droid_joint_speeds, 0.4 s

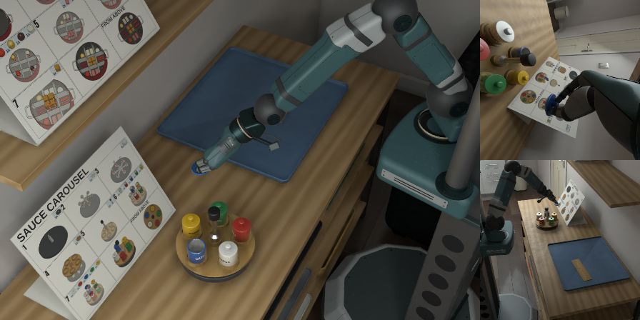R joints -50 29 107 -9 -55, 477 477 246, 64 1 -77, -2 100 0, 2, tips 15 36 124, 16 61 125, 7 45 62. Torso joints 666. Base. Camera -294 1330 1473, 42 -55 -73, -79 -61 0

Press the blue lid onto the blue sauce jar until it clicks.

[-0.32, 0.30, -0.31, 0.01, 0.01, 1.00, 0.000, 0.007, -0.003, 0.001, -0.004, -0.001, 0.000, 0.000, 0.000, 0.000, 0.000, 0.000, 0.000]
